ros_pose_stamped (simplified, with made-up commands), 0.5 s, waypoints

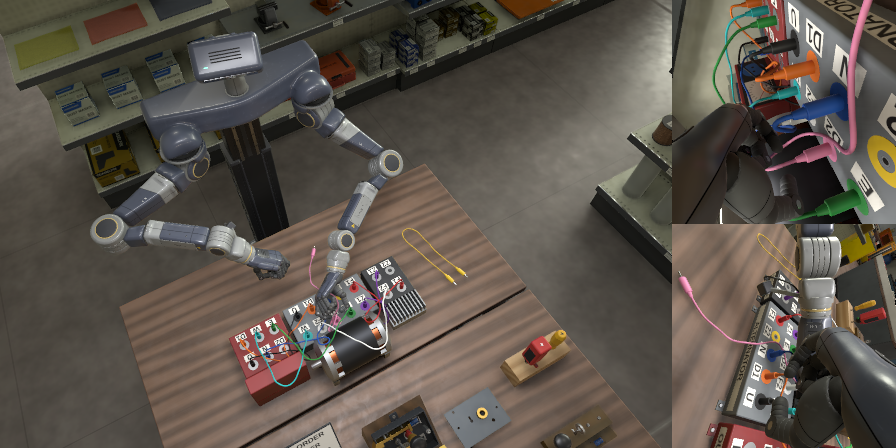R 432 -124 193, 27 -6 -96, 20 98 0, 11, tips 17 28 107, 17 66 108, 6 43 74, -10 40 66, -22 39 60. L 606 -3 103, 87 1 -50, -1 100 0, 15, tips 17 -26 107, 17 -68 108, 6 -43 74, -10 -41 64, -21 -39 59. Base. Camera 1184 -221 1587, -50 21 -84, 46 88 -5
right_pose: {position: {x: 0.4319, y: -0.1241, z: 0.1934}, orientation: {x: 0.102, y: 0.985, z: -0.016, w: 0.141}}
right_gripper: {position: 0.0115}
right_thumb: {thumb_x: 0.0173, thumb_y: 0.0282, thumb_z: 0.1067}
right_index: {index_x: 0.0174, index_y: 0.0660, index_z: 0.1082}
right_middle: {middle_x: 0.0065, middle_y: 0.0433, middle_z: 0.0745}
right_ring: {ring_x: -0.0100, ring_y: 0.0402, ring_z: 0.0664}
right_little: {little_x: -0.0217, little_y: 0.0389, little_z: 0.0601}
left_pose: {position: {x: 0.6059, y: -0.0031, z: 0.1030}, orientation: {x: -0.005, y: 0.866, z: 0.003, w: 0.500}}
left_gripper: {position: 0.0147}
left_thumb: {thumb_x: 0.0172, thumb_y: -0.0262, thumb_z: 0.1067}
left_index: {index_x: 0.0170, index_y: -0.0682, index_z: 0.1080}
left_middle: {middle_x: 0.0063, middle_y: -0.0435, middle_z: 0.0742}
left_ring: {ring_x: -0.0100, ring_y: -0.0407, ring_z: 0.0636}
left_little: {little_x: -0.0214, little_y: -0.0389, little_z: 0.0588}
base: {forward: 0.0000, left: 0.0000, turn_left: 0.000}

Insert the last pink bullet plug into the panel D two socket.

right_pose: {position: {x: 0.3750, y: -0.0244, z: 0.1285}, orientation: {x: 0.170, y: 0.982, z: 0.013, w: -0.083}}
right_gripper: {position: 0.0120}
right_middle: {middle_x: 0.0066, middle_y: 0.0432, middle_z: 0.0733}
right_ring: {ring_x: -0.0100, ring_y: 0.0402, ring_z: 0.0665}
right_little: {little_x: -0.0215, little_y: 0.0390, little_z: 0.0602}
left_pose: {position: {x: 0.5638, y: 0.0346, z: 0.1866}, orientation: {x: -0.072, y: 0.865, z: 0.043, w: 0.495}}
left_gripper: {position: 0.0145}
left_thumb: {thumb_x: 0.0169, thumb_y: -0.0262, thumb_z: 0.1064}
left_index: {index_x: 0.0168, index_y: -0.0684, index_z: 0.1077}
left_middle: {middle_x: 0.0063, middle_y: -0.0437, middle_z: 0.0748}
left_ring: {ring_x: -0.0100, ring_y: -0.0407, ring_z: 0.0650}
left_little: {little_x: -0.0211, little_y: -0.0387, little_z: 0.0600}
base: {forward: 0.0001, left: 0.0001, turn_left: 0.000}
